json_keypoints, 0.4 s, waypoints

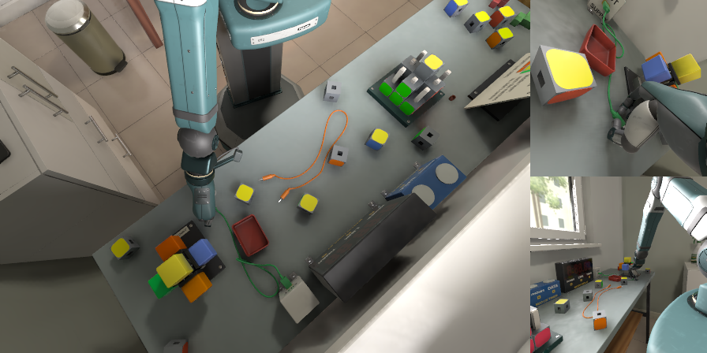R 550 -327 -3, -6 -20 -98, 95 -32 0, 1, tips 18 34 106, 18 57 108, 7 43 68. Camera 686 -197 639, -25 7 -97, 34 94 -2
{"arm": {"points": [557.7, -303.6, 114.6, 540.1, -323.9, -2.9, 560.2, -330.7, -2.8], "thumb": [17.6, 34.2, 106.0], "index": [18.4, 57.3, 107.5], "middle": [6.7, 43.4, 68.3]}}

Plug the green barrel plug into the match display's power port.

{"arm": {"points": [548.0, -287.0, 108.7, 533.0, -332.7, -1.7, 552.9, -334.9, -1.7], "thumb": [17.5, 35.1, 105.1], "index": [18.6, 55.3, 106.7], "middle": [6.6, 43.4, 69.0]}}
